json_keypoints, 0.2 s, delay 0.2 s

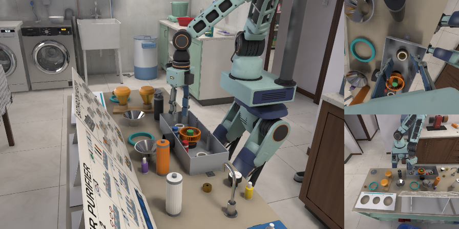R 397 141 903, 1 0 -100, -87 -50 -1, 58. Base. Camera 754 1110 1361, -29 -86 -41, -95 31 2
{"arm": {"points": [395.4, 140.8, 1022.9, 430.9, 160.5, 903.4, 363.2, 121.6, 902.4]}, "base": [0.0, 0.0, 0.000]}

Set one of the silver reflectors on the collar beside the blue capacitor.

{"arm": {"points": [451.9, 96.9, 1092.3, 503.6, 131.6, 972.5, 401.2, 62.2, 972.0]}}
